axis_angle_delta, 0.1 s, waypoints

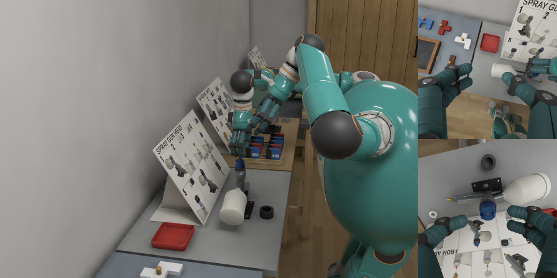R 384 140 221, 1 0 -100, 4 100 0, 53, tips 0 -36 133, 12 34 134, -12 35 134. L 299 313 386, 55 15 -82, 27 -96 1, 43, tips 0 31 145, 12 -30 147, -12 -30 147. Base. Camera 51 1270 739, 34 -86 -37, -94 -35 -5

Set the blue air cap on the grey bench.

right position: 1.1 -0.1 -1.0; rotation: -0.19 -0.30 -0.94 0.8; gripper: 5.5; thumb: 0.0 -0.1 0.0; index: 0.0 0.0 0.0; middle: 0.0 0.0 0.0
left position: 0.0 0.0 0.0; rotation: 0.26 0.60 -0.76 0.8; gripper: 4.3; thumb: 0.0 0.0 0.0; index: 0.0 0.0 0.0; middle: 0.0 0.0 -0.1
base: 0.0 0.0 0.0
